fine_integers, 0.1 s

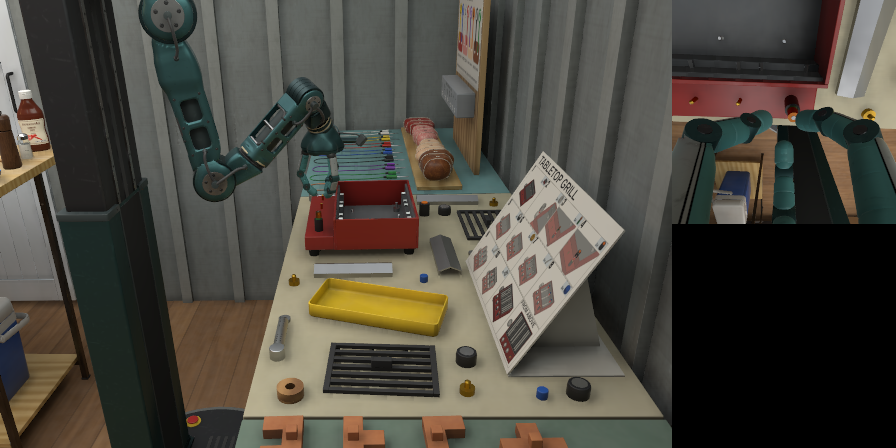R 353 128 155, -2 -3 -100, -43 -90 3, 26, tips 0 -21 152, 18 11 152, -19 11 152. Base. Camera 479 -1193 627, -7 92 -39, 100 6 -3
35268,12798,15493,30352,-6814,-274,2614,0,-2120,15219,1835,1059,15190,-1882,1086,15224,0,0,0

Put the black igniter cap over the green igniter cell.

38066,16653,15393,30990,-2950,-212,2649,0,-2104,15215,1838,1065,15235,-1882,1090,15267,-1,0,0
